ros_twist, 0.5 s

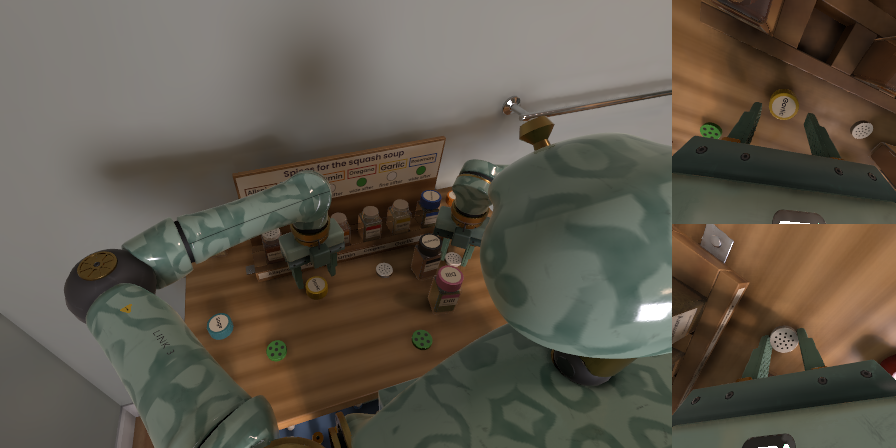R 475 -179 12, 0 0 -100, -65 -76 0, 37. L 486 139 54, 0 0 -100, 17 -99 0, 60. Base. Camera 60 209 609, 70 -19 -69, -28 -96 -2

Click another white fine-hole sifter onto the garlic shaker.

right_twist: {linear: {x: 0.007, y: 0.006, z: 0.116}, angular: {x: 0.00, y: 0.00, z: 0.30}}
right_gripper: {position: 0.025}
left_twist: {linear: {x: 0.000, y: 0.000, z: 0.000}, angular: {x: 0.00, y: 0.00, z: 0.00}}
left_gripper: {position: 0.060}
cmd_vel: {linear: {x: 0.000, y: 0.000}, angular: {z: 0.000}}
